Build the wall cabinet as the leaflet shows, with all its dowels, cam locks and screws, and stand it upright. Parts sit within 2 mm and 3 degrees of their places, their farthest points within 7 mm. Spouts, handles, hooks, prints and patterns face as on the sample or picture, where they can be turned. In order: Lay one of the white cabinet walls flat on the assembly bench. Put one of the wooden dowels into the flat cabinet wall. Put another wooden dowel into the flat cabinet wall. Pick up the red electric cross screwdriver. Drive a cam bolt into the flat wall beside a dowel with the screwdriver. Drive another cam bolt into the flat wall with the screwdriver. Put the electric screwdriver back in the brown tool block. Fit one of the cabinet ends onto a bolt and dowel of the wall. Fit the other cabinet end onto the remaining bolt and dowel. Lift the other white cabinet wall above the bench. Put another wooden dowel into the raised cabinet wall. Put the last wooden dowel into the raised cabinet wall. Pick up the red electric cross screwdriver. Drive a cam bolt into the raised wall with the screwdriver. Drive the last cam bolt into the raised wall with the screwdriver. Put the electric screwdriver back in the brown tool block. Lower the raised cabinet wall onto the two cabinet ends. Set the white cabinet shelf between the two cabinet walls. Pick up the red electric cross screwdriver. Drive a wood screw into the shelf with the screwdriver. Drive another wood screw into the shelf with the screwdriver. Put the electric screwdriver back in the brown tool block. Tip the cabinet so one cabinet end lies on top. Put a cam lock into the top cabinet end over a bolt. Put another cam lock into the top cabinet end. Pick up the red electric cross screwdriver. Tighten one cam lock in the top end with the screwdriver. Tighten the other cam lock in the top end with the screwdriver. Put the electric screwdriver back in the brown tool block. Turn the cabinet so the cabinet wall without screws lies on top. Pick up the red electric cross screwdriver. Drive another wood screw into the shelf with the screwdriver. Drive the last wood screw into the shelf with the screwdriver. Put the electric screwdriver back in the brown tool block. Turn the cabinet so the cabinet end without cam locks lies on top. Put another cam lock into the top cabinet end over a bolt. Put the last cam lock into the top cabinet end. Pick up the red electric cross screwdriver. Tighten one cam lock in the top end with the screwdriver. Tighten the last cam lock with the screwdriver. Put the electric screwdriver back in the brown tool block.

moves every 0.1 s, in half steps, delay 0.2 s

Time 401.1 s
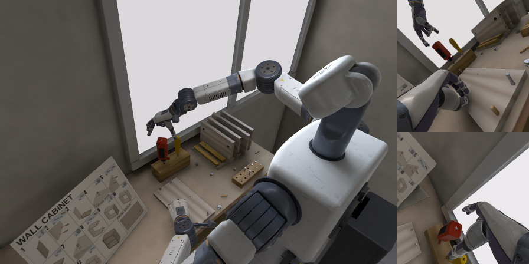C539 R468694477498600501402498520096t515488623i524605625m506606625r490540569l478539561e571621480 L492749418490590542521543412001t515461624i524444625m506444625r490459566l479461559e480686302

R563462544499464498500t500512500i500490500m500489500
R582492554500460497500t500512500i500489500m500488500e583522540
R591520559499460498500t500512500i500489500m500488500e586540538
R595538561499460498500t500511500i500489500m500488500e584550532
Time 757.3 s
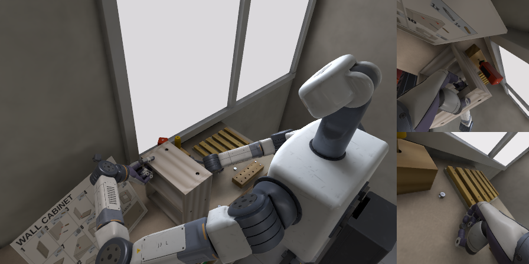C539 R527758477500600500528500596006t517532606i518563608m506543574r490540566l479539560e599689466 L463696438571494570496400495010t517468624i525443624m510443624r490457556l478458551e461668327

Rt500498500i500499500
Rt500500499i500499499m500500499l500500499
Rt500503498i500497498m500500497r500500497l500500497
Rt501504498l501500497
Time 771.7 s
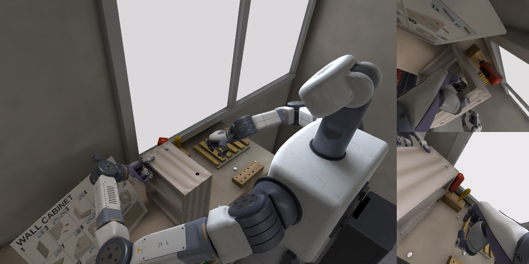C539 R528702454500600500427500568011t517529606i518566608m507543574r490540566l478539559e613666485 L463696438571494570496400496010t515467624i525442624m506442625r490457556l478458551e461668327

R515610449500526500500e486570449
R515610449499526498500e488570445
R516610448499526498500e490566441
R516610448500526500500e492564437
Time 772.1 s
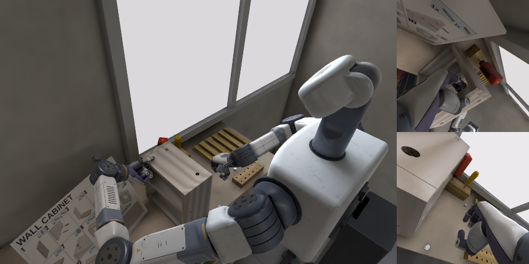C539 R531723443499600500440500580011t517529606i518566608m507543574r490540566l478539560e611680477 L463696438571494570496400496010t515468624i525442624m506442625r490457556l478458551e461668327

R513596453500524500500e494554443
R510574465500518500500e494538453
R505546481500512500500
R501522492
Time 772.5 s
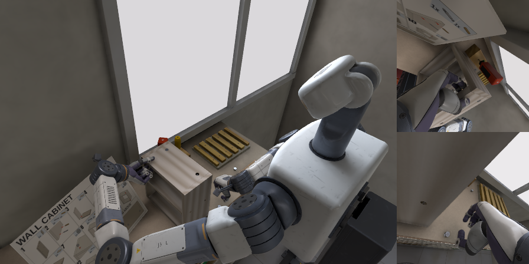C539 R535744433500600500455500589011t517529606i518566608m507543574r490540566l478539560e609692465 L463696438571494570496400496010t515467624i525442624m506442625r490457556l478458551e461668327

Lt502462480i497510496m499509496
hold
hold
hold
hold
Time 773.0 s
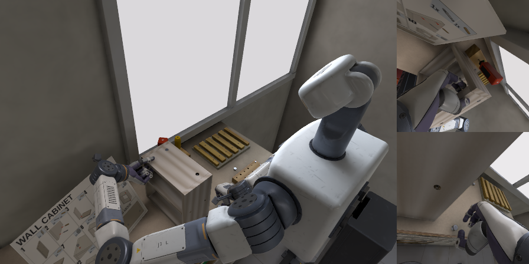C539 R536750430500600500460500592011t517529606i518566608m507543574r490540566l478539560e609695461 L463695438571494570496400496010t515467624i524442624m506442625r490457556l478458551e461668327

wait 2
R494518499
R490536498
R490540498
R492530499
R496522501
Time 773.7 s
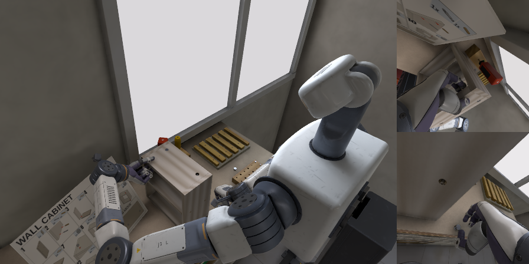C539 R535754430500600500460500592011t517529606i518566608m507543574r490540566l478539560e609696460 L463695438571494570496400496010t515467624i524442624m506442625r490457556l478458551e461668327

R497516500
R498510501
hold
hold
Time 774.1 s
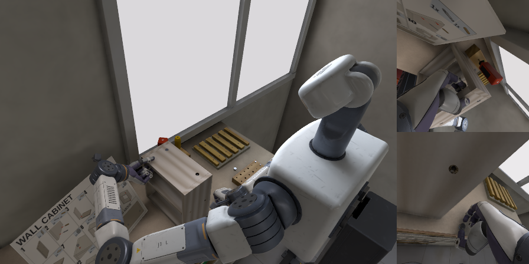C539 R534758429500600500460500592011t517529606i518566608m507543574r490540566l478539560e609697458 L463695438571494570496400496010t515467624i524442624m506442625r490457556l478458551e461668327

hold
Rt500505500i500495500
hold
Ri501495500
Ri501495500
Rt500501500i501495500
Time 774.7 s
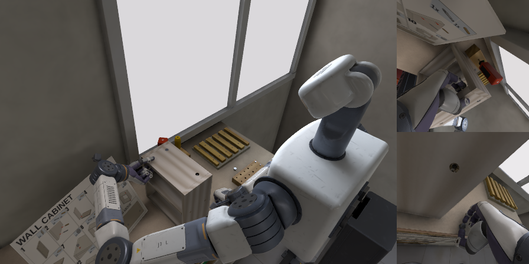C539 R534758429500600500460500592006t517532606i518562608m507543574r490540566l478539560e609697458 L463695438571494570496400496010t515467624i524442624m506442625r490457556l478458551e461668327

Rt500498499i500499499
Rt500501498i500498498m500500498r500500498l501500498
Rt500503498i500497498m500500497r500500497
Rt501505498i501496498m500500497l501501497
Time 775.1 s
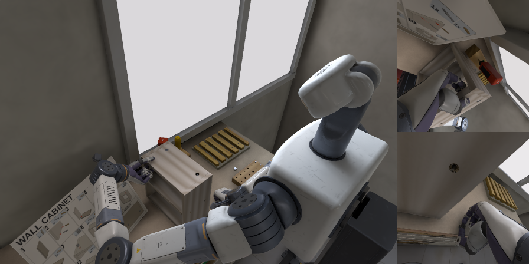C539 R534758430500600500460500592004t517532607i519559608m507543574r490540566l478539560e609697458 L463695438571494570496400496010t515467624i524442624m506442625r490457556l478458551e461668327

Rm500500497r500500497
Ri501495498m500500497r500500497l501500498
Rm500500497l500500498
Rt500503499m500500497r500500497l500500498
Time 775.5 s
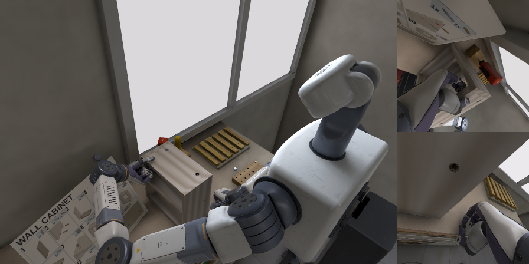C539 R534758430500600500460500592002t518534605i519559607m507544570r490540563l479540556e609697458 L463695438571494570496400496010t515467624i524442624m506442625r490457556l478458551e461668327

R498496501
R503470503500498500500m500500497r500501497l500501498e499490514
R504436505500496500500e498482525
R495406504500484500500e493472535
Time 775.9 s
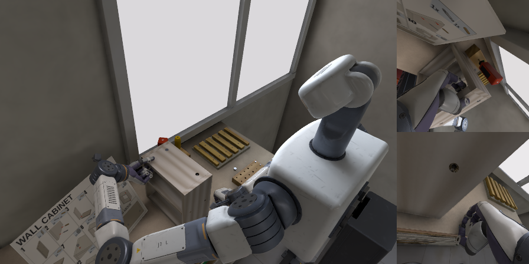C539 R534758429500600500460500592002t518534606i519558608m507544567r490540559l479540554e609697458 L463695438571494570496400496010t515467624i524442624m505442625r490457556l478458551e461668327

R486390499499474498500m500501498r500501498l500501498e485464538
R477382498500466497500e476458543
R475382495502462499500e471454543
R475382495500460500500r499502499e469452541
